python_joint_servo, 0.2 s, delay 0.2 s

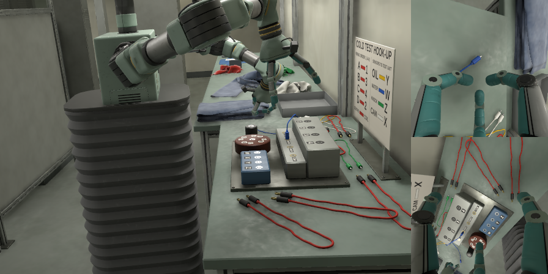R joints 121 56 -104 116 130 -106 -78, 475 -290 318, 26 -4 -97, -95 17 -26, 142, tips 0 -82 147, 71 41 147, -71 41 147. L joints 90 38 -115 83 118 -118 18, 513 389 86, -17 53 -83, -32 77 55, 26, tips 0 21 132, 18 -10 132, -18 -11 132. Torso joints 404. Base. Camera 182 -1459 561, 4 95 -29, 99 -7 -8
right.servo_j([2.110, 0.973, -1.810, 2.023, 2.273, -1.856, -1.354])
right.gripper.move(0.142)
right.move_thumb(0.000, -0.082, 0.147)
right.move_index(0.071, 0.041, 0.147)
right.move_middle(-0.071, 0.041, 0.147)
left.servo_j([1.577, 0.665, -2.003, 1.453, 2.052, -2.055, 0.318])
left.gripper.move(0.026)
left.move_thumb(0.000, 0.021, 0.132)
left.move_index(0.018, -0.010, 0.132)
left.move_middle(-0.018, -0.011, 0.132)
torso.move(0.404)
base.move(0.000, 0.000, 0.000)

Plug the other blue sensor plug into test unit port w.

right.servo_j([2.110, 0.973, -1.810, 2.024, 2.274, -1.856, -1.353])
left.servo_j([1.464, 0.649, -1.987, 1.371, 1.933, -2.001, 0.203])
left.move_thumb(0.000, 0.020, 0.132)
left.move_index(0.019, -0.011, 0.132)
left.move_middle(-0.018, -0.010, 0.132)
